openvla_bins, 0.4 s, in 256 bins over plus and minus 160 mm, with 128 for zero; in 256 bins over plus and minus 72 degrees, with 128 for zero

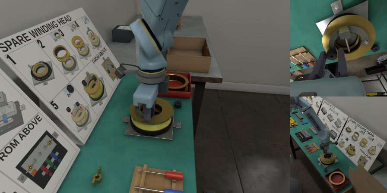R 15 30 518, 1 83 55, 28 -53 80, 31. Camera 1171, -1 -83 -56

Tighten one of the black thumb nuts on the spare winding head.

119 129 127 127 67 87 110
